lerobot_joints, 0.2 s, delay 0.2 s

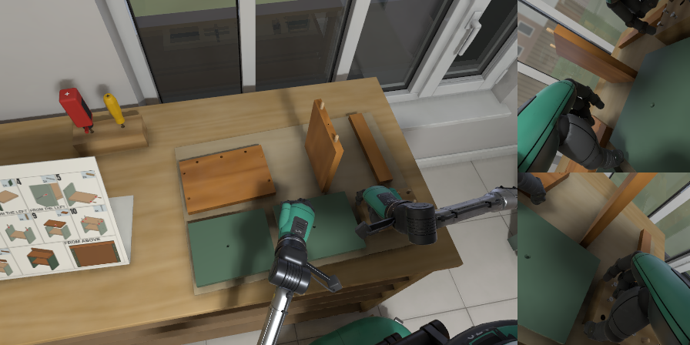R joints 65 32 -75 124 29 -104 88, 419 -34 70, 0 0 -100, 98 -18 0, 44, tips 15 7 124, 15 87 126, 7 44 75, -10 40 66, -22 39 60. L joints 12 49 -23 129 34 -44 -5, 483 134 75, 51 -4 -86, -59 72 -38, 45, tips 15 -6 125, 15 -87 126, 6 -43 75, -10 -40 66, -22 -39 60. Torso joints 275. Base. Camera 206 349 880, 46 -20 -87, -39 -92 1
{"right_j1.pos": 64.7, "right_j2.pos": 31.8, "right_j3.pos": -75.3, "right_j4.pos": 124.1, "right_j5.pos": 29.1, "right_j6.pos": -103.7, "right_j7.pos": 87.9, "right_grip.pos": 45, "right_thumb_x.pos": 15.2, "right_thumb_y.pos": 6.7, "right_thumb_z.pos": 124.3, "right_index_x.pos": 15.3, "right_index_y.pos": 87.0, "right_index_z.pos": 125.7, "right_middle_x.pos": 6.6, "right_middle_y.pos": 43.5, "right_middle_z.pos": 74.5, "right_ring_x.pos": -9.8, "right_ring_y.pos": 40.1, "right_ring_z.pos": 65.9, "right_little_x.pos": -21.6, "right_little_y.pos": 38.6, "right_little_z.pos": 59.8, "left_j1.pos": 11.8, "left_j2.pos": 49.3, "left_j3.pos": -22.7, "left_j4.pos": 128.9, "left_j5.pos": 33.7, "left_j6.pos": -44.3, "left_j7.pos": -4.7, "left_grip.pos": 46, "left_thumb_x.pos": 14.8, "left_thumb_y.pos": -6.0, "left_thumb_z.pos": 124.6, "left_index_x.pos": 14.7, "left_index_y.pos": -87.5, "left_index_z.pos": 125.8, "left_middle_x.pos": 5.8, "left_middle_y.pos": -43.5, "left_middle_z.pos": 74.6, "left_ring_x.pos": -10.2, "left_ring_y.pos": -40.2, "left_ring_z.pos": 66.5, "left_little_x.pos": -21.5, "left_little_y.pos": -39.1, "left_little_z.pos": 60.1, "t1.pos": 275.3, "forward.pos": 0.0, "left.pos": 0.0, "turn_left.pos": 0.0}

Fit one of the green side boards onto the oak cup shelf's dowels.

{"right_j1.pos": 64.6, "right_j2.pos": 31.8, "right_j3.pos": -75.3, "right_j4.pos": 124.1, "right_j5.pos": 29.1, "right_j6.pos": -103.7, "right_j7.pos": 87.8, "right_grip.pos": 45, "right_thumb_x.pos": 15.1, "right_thumb_y.pos": 7.0, "right_thumb_z.pos": 124.3, "right_index_x.pos": 15.3, "right_index_y.pos": 86.7, "right_index_z.pos": 125.7, "right_middle_x.pos": 6.6, "right_middle_y.pos": 43.5, "right_middle_z.pos": 74.6, "right_ring_x.pos": -9.9, "right_ring_y.pos": 40.1, "right_ring_z.pos": 66.2, "right_little_x.pos": -21.1, "right_little_y.pos": 38.5, "right_little_z.pos": 59.2, "left_j1.pos": 13.0, "left_j2.pos": 43.5, "left_j3.pos": -19.1, "left_j4.pos": 128.2, "left_j5.pos": 31.2, "left_j6.pos": -63.4, "left_j7.pos": 11.8, "left_grip.pos": 46, "left_thumb_x.pos": 14.7, "left_thumb_y.pos": -6.0, "left_thumb_z.pos": 124.6, "left_index_x.pos": 14.7, "left_index_y.pos": -87.6, "left_index_z.pos": 125.8, "left_middle_x.pos": 5.7, "left_middle_y.pos": -43.6, "left_middle_z.pos": 73.9, "left_ring_x.pos": -10.3, "left_ring_y.pos": -40.3, "left_ring_z.pos": 66.7, "left_little_x.pos": -21.0, "left_little_y.pos": -39.2, "left_little_z.pos": 60.3, "t1.pos": 275.5, "forward.pos": -0.1, "left.pos": 0.0, "turn_left.pos": 0.0}
